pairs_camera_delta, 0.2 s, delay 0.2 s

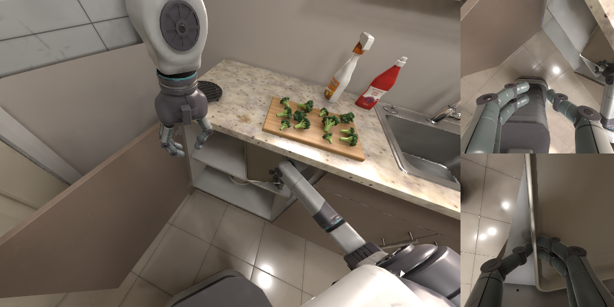R 263 163 870, -10 51 85, 6 -85 52, 4, tips 0 -14 145, 12 7 146, -12 7 146. L -100 -17 368, -11 63 77, 92 -24 32, 26, tips 0 22 146, 12 -21 147, -12 -21 147. Camera 760, 11 -63 -77

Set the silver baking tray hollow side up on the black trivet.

R: position x=-42 y=+9 z=-18 rotation rx=-0.6 ry=+3.0 rz=+3.6 grip=-4 thumb thumb_x=+0 thumb_y=+23 thumb_z=-12 index index_x=+0 index_y=-16 index_z=-8 middle middle_x=+0 middle_y=-16 middle_z=-8 | L: position x=-3 y=+26 z=+32 rotation rx=+8.5 ry=-2.5 rz=-6.4 grip=+1 thumb thumb_x=+0 thumb_y=+0 thumb_z=+0 index index_x=+0 index_y=+0 index_z=+0 middle middle_x=+0 middle_y=+0 middle_z=+0
